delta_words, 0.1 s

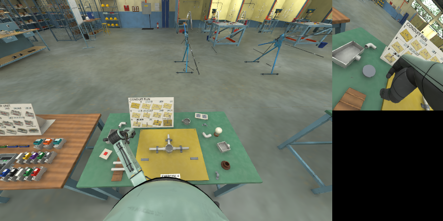R -297 797 470, 1 100 0, 8 0 100, 22, tips 20 27 148, 20 85 150, 8 52 89, -13 48 79. Base. Head 0 45. Camera 891, 0 71 71, 100 0 0

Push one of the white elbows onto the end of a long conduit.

R left 53 down 3 away 9 cw 1 close 1t500500500i500499500m500500500r500500500 B500500500
